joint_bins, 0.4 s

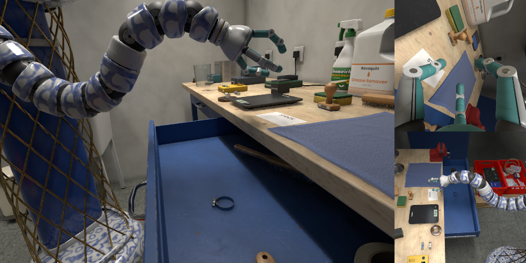R joints -23 14 -2 26 4 -28 39, 890 213 299, 72 47 -52, 69 -40 60, 63, tips 0 -39 147, 34 20 146, -34 19 146. Torso joints 550. Camera 1039 -380 319, -54 78 -32, 83 55 -8

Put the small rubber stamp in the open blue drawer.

125 143 121 106 106 136 179 112 128 128 128 128 128 128 128 128 128 128
